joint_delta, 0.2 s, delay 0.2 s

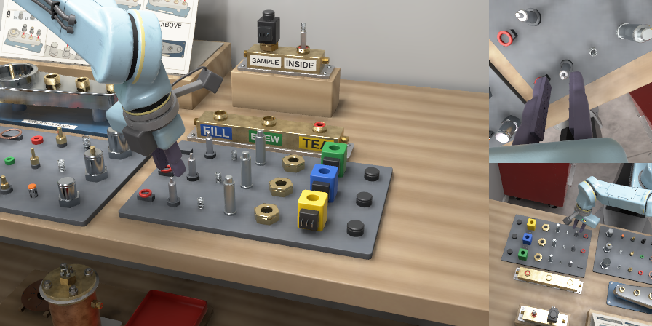R joints -5 66 -77 118 70 80 62, 439 -326 75, 30 -10 -95, -33 -94 0, 21. Torso joints 501. Camera -237 -680 496, 82 31 -49, 34 -94 -3

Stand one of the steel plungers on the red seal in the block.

R501507506500508498498500
